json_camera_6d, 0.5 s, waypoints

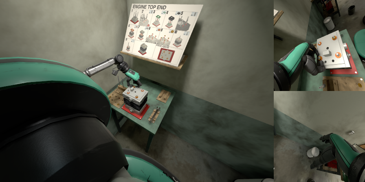R 577 178 26, 1 70 71, 68 -52 51, 96, tips 15 -12 123, 21 106 124, 4 106 125, -13 107 122, -28 104 102. L -19 -29 673, 0 70 71, -97 -16 17, 13, tips 21 -27 107, 17 -65 109, 7 -44 65, -10 -42 57, -22 -40 53. Base. Head 43 45. Camera 641, -1 -70 -71
{"right": {"position": [0.577, 0.178, 0.026], "rotation": [-0.731, -0.482, 0.483, 0.682, -0.523, 0.511], "gripper": 0.096, "thumb": [0.015, -0.012, 0.123], "index": [0.021, 0.106, 0.124], "middle": [0.004, 0.106, 0.125], "ring": [-0.013, 0.107, 0.122], "little": [-0.028, 0.104, 0.102]}, "left": {"position": [-0.019, -0.029, 0.673], "rotation": [-0.234, 0.696, -0.679, -0.972, -0.164, 0.167], "gripper": 0.013, "thumb": [0.021, -0.027, 0.107], "index": [0.017, -0.065, 0.109], "middle": [0.007, -0.044, 0.065], "ring": [-0.010, -0.042, 0.057], "little": [-0.022, -0.040, 0.053]}, "base": [0.000, 0.000, 0.000], "head": [0.751, 0.784]}

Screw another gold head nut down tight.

{"right": {"position": [0.577, 0.178, 0.026], "rotation": [-0.731, -0.482, 0.483, 0.682, -0.523, 0.511], "gripper": 0.096, "thumb": [0.015, -0.012, 0.123], "index": [0.021, 0.106, 0.124], "middle": [0.004, 0.106, 0.125], "ring": [-0.013, 0.107, 0.122], "little": [-0.028, 0.104, 0.102]}, "left": {"position": [-0.020, -0.029, 0.674], "rotation": [-0.079, 0.712, -0.697, -0.997, -0.053, 0.059], "gripper": 0.010, "thumb": [0.019, -0.029, 0.107], "index": [0.017, -0.065, 0.108], "middle": [0.007, -0.044, 0.073], "ring": [-0.010, -0.040, 0.065], "little": [-0.021, -0.039, 0.059]}, "base": [0.000, 0.000, 0.000], "head": [0.751, 0.784]}
